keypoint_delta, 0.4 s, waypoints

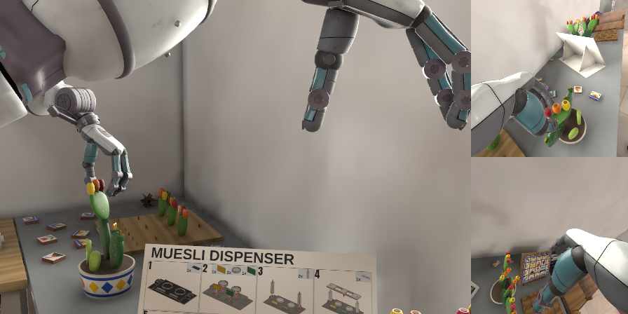R 153 68 551, 10 99 -3, 95 -10 -28, 119, tips 21 -14 152, 30 130 154, 6 130 155. L -341 367 1323, -7 97 -22, -96 -1 27, 34, tips 21 -31 154, 34 -85 155, 9 -85 155. Camera 629, 0 21 98, 100 -1 0

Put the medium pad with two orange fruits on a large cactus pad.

R500500500t500500500i500500500m500500500 L502446509496499502504499499t500500500i500499500m500500500
